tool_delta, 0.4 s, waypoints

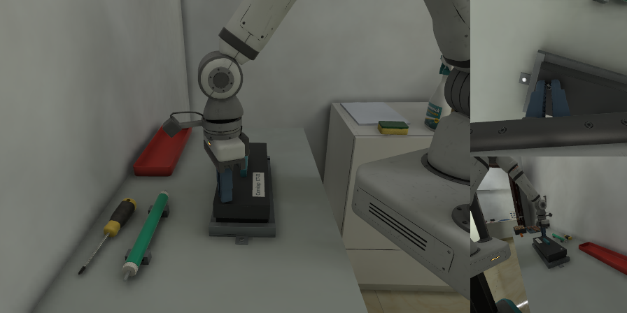R -27 340 559, 0 100 0, -31 1 95, 8. Base. Camera 422, -1 43 90, 100 2 0

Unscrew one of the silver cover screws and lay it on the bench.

R500500499500500417492
